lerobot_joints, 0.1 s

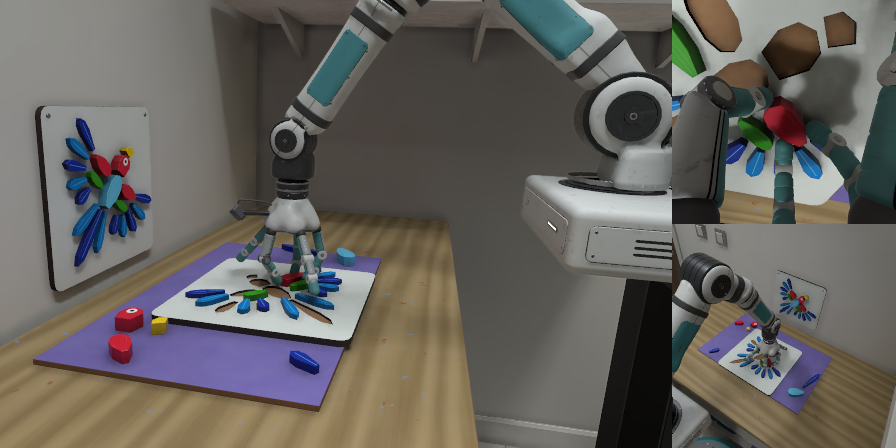R joints 6 40 106 0 34 119, 572 -57 38, 0 0 -100, -58 -81 0, 42, tips 0 -29 146, 111 -36 131, 17 23 147, -18 24 147, -108 -35 133. Torso joints 689. Base. Camera 335 817 350, 17 -96 -23, -98 -18 5
{"j1.pos": 6.4, "j2.pos": 39.6, "j3.pos": 106.4, "j4.pos": 0.0, "j5.pos": 34.0, "j6.pos": 119.3, "grip.pos": 27, "thumb_x.pos": 0.0, "thumb_y.pos": -29.0, "thumb_z.pos": 146.5, "index_x.pos": 110.7, "index_y.pos": -36.0, "index_z.pos": 131.2, "middle_x.pos": 16.9, "middle_y.pos": 23.4, "middle_z.pos": 147.0, "ring_x.pos": -17.6, "ring_y.pos": 23.9, "ring_z.pos": 146.9, "little_x.pos": -108.1, "little_y.pos": -35.2, "little_z.pos": 133.2, "t1.pos": 689.2, "forward.pos": 0.0, "left.pos": 0.0, "turn_left.pos": 0.0}

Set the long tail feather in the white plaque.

{"j1.pos": 6.5, "j2.pos": 38.6, "j3.pos": 106.4, "j4.pos": 0.0, "j5.pos": 35.0, "j6.pos": 118.9, "grip.pos": 27, "thumb_x.pos": 0.0, "thumb_y.pos": -29.0, "thumb_z.pos": 146.4, "index_x.pos": 111.2, "index_y.pos": -35.9, "index_z.pos": 130.8, "middle_x.pos": 17.9, "middle_y.pos": 24.4, "middle_z.pos": 147.0, "ring_x.pos": -17.8, "ring_y.pos": 24.0, "ring_z.pos": 146.8, "little_x.pos": -111.6, "little_y.pos": -36.2, "little_z.pos": 130.7, "t1.pos": 689.3, "forward.pos": -0.1, "left.pos": 0.2, "turn_left.pos": 0.0}
